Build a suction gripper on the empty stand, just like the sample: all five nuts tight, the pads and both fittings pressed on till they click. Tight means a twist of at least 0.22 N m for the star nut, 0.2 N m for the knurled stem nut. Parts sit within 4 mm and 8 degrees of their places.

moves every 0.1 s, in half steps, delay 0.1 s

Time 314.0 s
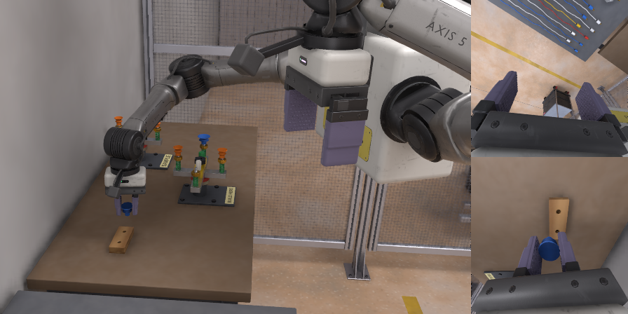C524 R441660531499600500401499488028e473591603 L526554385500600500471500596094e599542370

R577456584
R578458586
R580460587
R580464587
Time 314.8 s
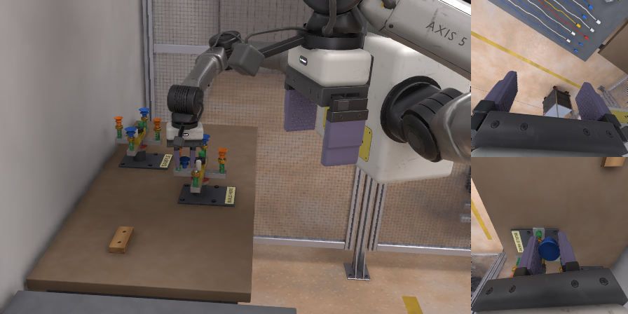C524 R473644568499600500401499488028e500581643 L526554385500600500471500596094e599542370

R519512519
hold
R500500500500500500490
R500500500500500500490
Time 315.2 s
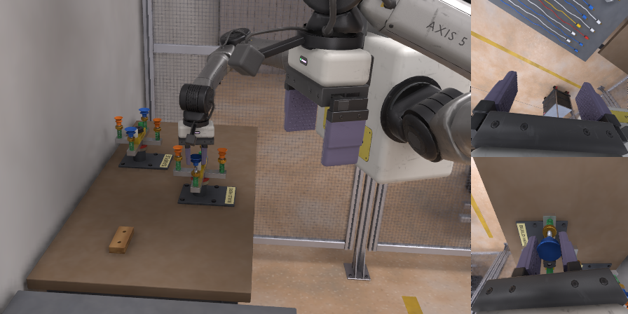C524 R478646573500600500401500488031e506580648 L526554385500600500471500596094e599542370

R500500500500500500490
R500500500500500500490
R500500500500500500490
R500500500500500500490
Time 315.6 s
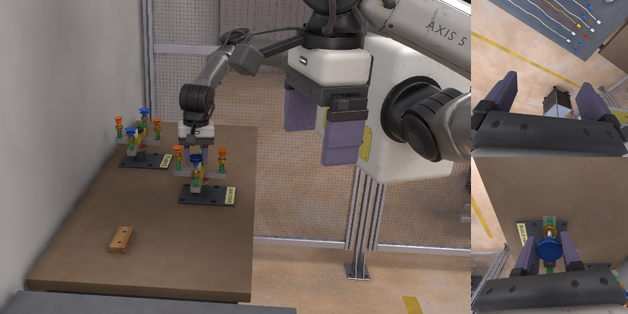C524 R478646573500600500401500488036e506580648 L526554385500600500471500596094e599542370

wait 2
R500508500
R502516501
R502518501
R499516502
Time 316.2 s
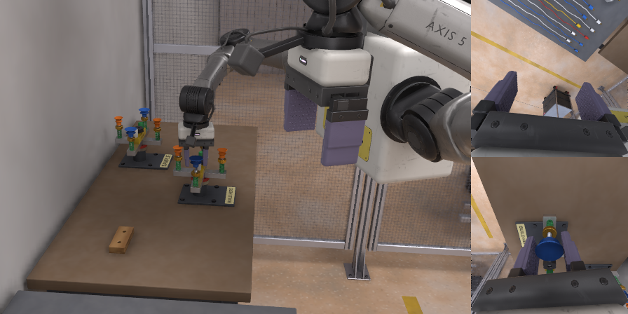C524 R479647573500600500401500488037e506581648 L526554385500600500471500596094e599542370

R502516501
R503514499
R503516499e494496498
R503522499e493500495
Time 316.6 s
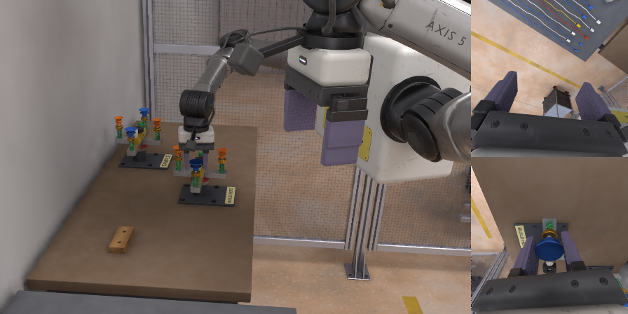C524 R478650573500600500401500488038e506582647 L526554385500600500471500596094e599542370

hold
hold
R504512501
R502504501
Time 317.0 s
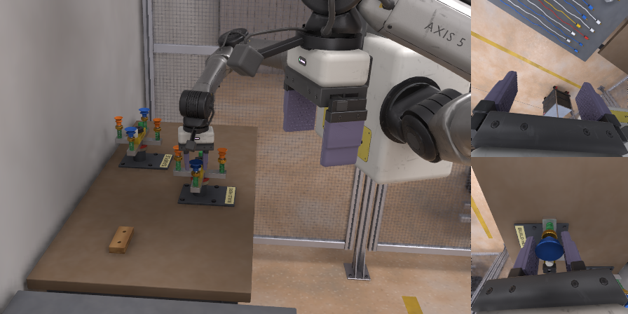C524 R478650573500600500401500488038e505581647 L526554385500600500471500596094e599542370

R502498501
R500494500
hold
hold
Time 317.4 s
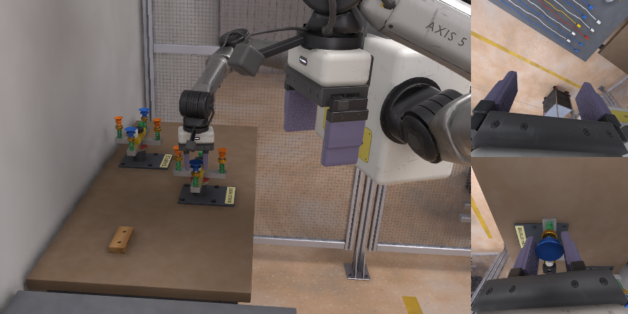C524 R478650573500600500401500488038e505581647 L526554384500600500471500596094e599542370

R500494500500500500510
hold
hold
hold
hold
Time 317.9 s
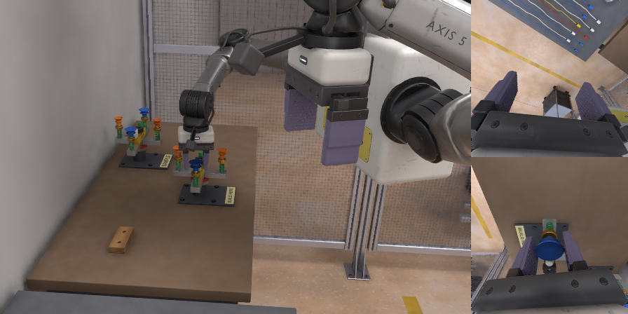C524 R478649573500600500401500488046e505581647 L526554385500600500471500596094e599542370

hold
R500484500
R499452502
R499424502
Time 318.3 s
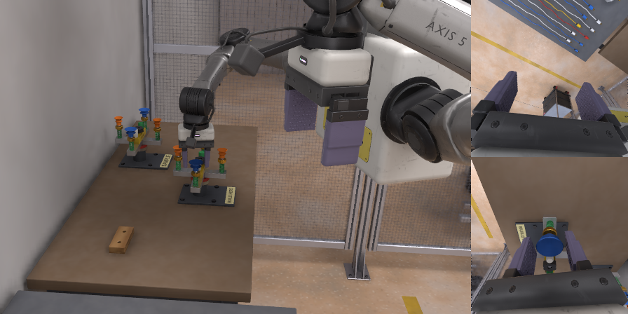C524 R478646573500600500401500488048e506580647 L526554384500600500471500596094e599542370

R500410500
R500412500
R500426500
R500450500
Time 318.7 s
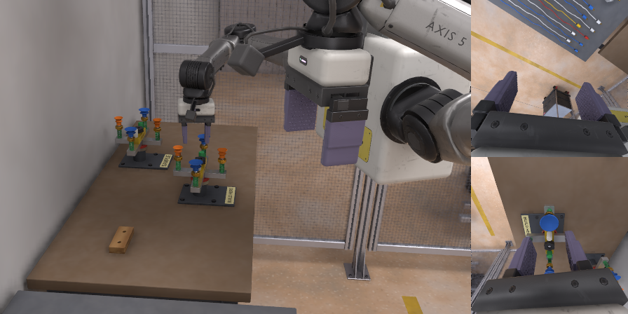C524 R478628573500600500401500488048e508576649 L526554385500600500471500596094e599542370

hold
R500496500
hold
hold
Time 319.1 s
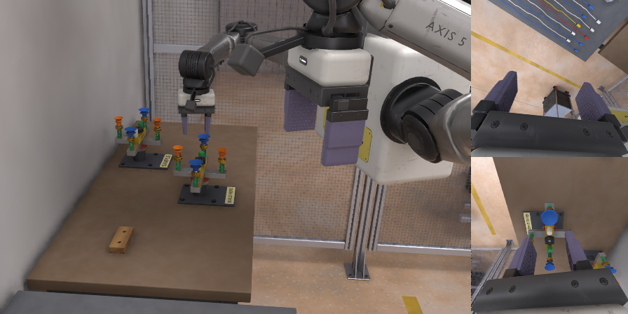C524 R478624573500600500401500488048e508574650 L526554385500600500471500596094e599542370

hold
hold
hold
hold
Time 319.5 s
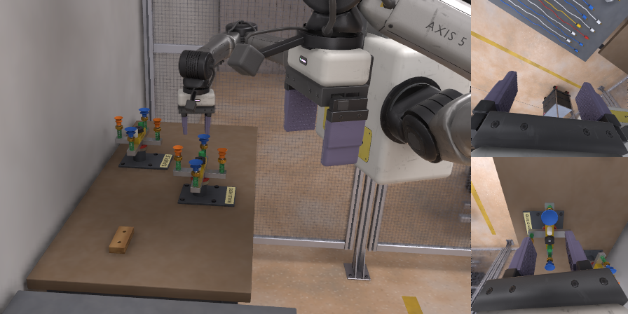C524 R478624573500600500401500488048e508574650 L526554385500600500471500596094e599542370

hold
hold
hold
hold
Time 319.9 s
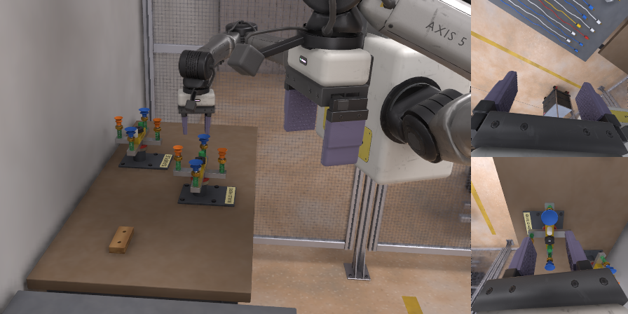C524 R478624573500600500401500488048e508574650 L526554385500600500471500596094e599542370

done
